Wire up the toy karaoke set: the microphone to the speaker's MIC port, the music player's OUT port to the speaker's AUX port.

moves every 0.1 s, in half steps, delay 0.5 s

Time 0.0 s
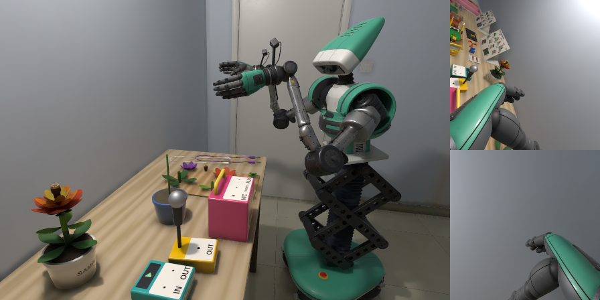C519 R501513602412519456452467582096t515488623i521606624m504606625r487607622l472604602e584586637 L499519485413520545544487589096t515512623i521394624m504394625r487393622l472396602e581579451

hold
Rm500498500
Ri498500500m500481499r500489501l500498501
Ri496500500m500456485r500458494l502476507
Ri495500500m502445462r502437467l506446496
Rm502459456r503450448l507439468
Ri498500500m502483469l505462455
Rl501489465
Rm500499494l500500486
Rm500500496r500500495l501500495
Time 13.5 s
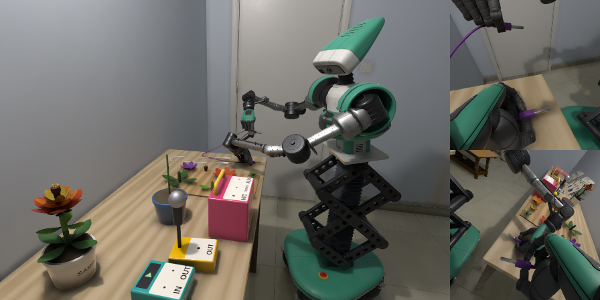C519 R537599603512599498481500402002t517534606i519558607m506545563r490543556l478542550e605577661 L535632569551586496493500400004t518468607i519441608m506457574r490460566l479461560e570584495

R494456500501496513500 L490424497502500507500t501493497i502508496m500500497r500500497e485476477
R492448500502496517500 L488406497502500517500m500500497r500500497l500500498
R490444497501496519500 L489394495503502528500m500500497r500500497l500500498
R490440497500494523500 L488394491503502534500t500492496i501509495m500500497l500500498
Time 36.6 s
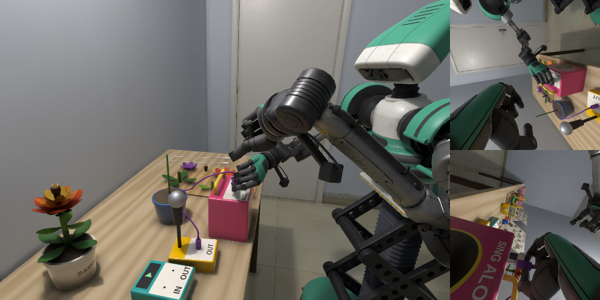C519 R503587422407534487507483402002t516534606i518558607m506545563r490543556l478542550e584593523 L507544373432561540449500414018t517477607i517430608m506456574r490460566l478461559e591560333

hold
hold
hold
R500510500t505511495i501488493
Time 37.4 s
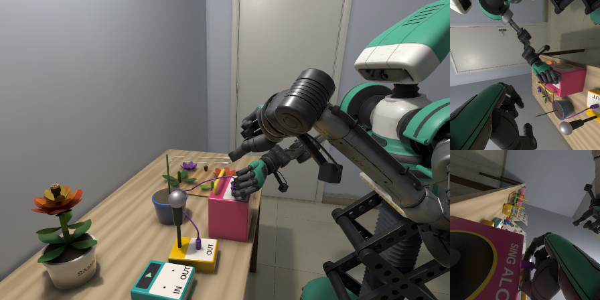C519 R503591422407534487507482402001t513536604i520558607m506545563r490543556l478542550e586595523 L507544373432561540449500414018t517477607i517430608m506456574r490460566l478461559e591560333

R502500501t500497501i500501500
R515498504t501494501i500506499m500500502r500499502l500499501
R531494506t502491501i499511499m500499506r500497503l501497503
R547488511t503493501i498509499m500498507r500498506l500499504
R555482517t503496500i498504500m500499507r500499504l500499503
R561472529502500499500m500500506r500500503l500499505
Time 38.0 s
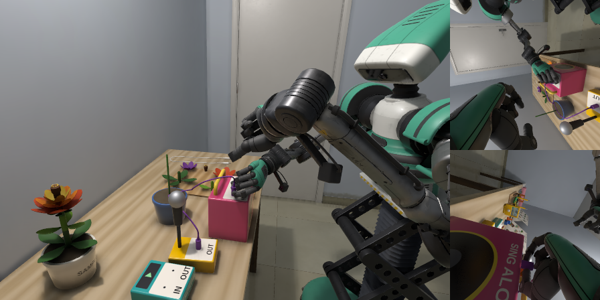C519 R503591422407534487507483402004t513533605i520561608m506545563r490543556l478542550e586595523 L507544373432561540449500414018t517477607i517430608m506456574r490460566l478461559e591560333

R557458542505498495500i499499501r500500502l501499504
R543448557509494488500r500500502l501500504
R525446569515492481500r500500502
R506450576518492480500r500500502
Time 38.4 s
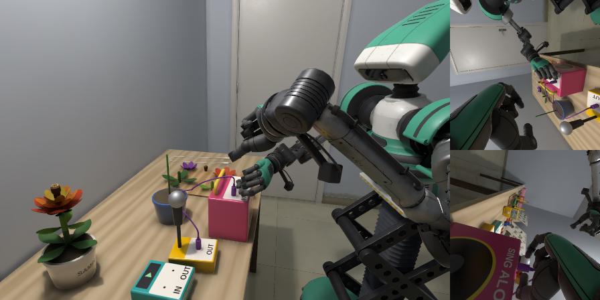C519 R511589423407534487507483402017t515524607i518571607m506543569r490540560l478540554e590597527 L507544373432561540449500414018t517477607i517430608m506456574r490460566l478461559e591560333

R493454581518490480500r500500502
R483460585515492481500r500500502
R479466585512494485500
R478476575507496489500
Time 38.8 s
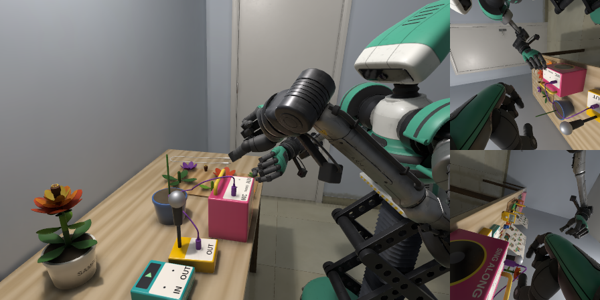C519 R522580433409540486509487401018t516524606i517570608m506544574r490540563l479539559e589588540 L507544373432561540449500414018t517477607i517430608m506456574r490460566l478461559e591560333

R481484557504496493500
R489492532
R495496511
hold
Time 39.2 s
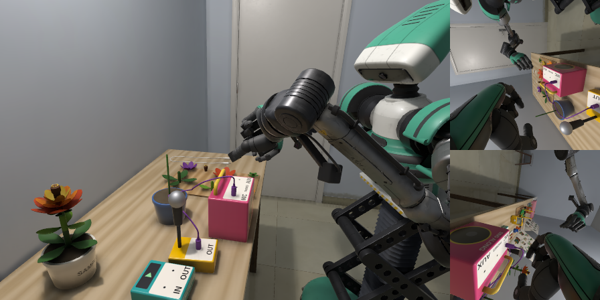C519 R521572451416553487514498401018t516524606i517570608m506544574r490540566l479539559e590572553 L507544373432561540449500414018t517477607i517430608m506456574r490460566l478461559e591560333

hold
hold
hold
R500500500
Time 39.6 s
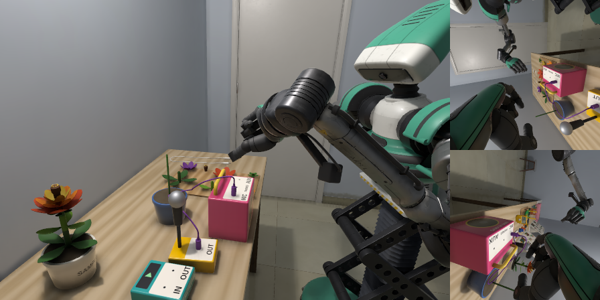C519 R518569461419557486517500401018t516524606i517570608m506544574r490540566l479539559e593568558 L507544373432561540449500414018t517477607i517430608m506456574r490460566l478461559e591560333

R500502500
hold
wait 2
R504504478t500501501i500499500
R508510455499502502500
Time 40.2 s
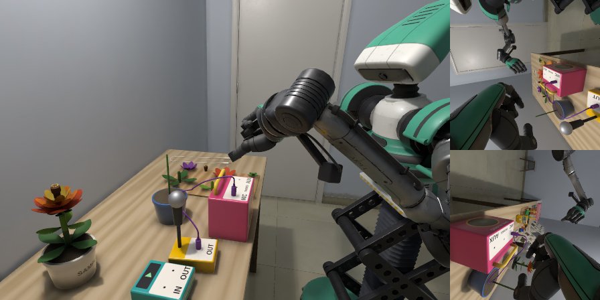C519 R518569461419557486517500401018t516524606i517570608m506544574r490540566l479539559e592568557 L507544373432561540449500414018t517477607i517430608m506456574r490460566l478461559e591560333

R510518432501504502500
R512522418501504504500
R508528415498504506500
R504532416498506506500
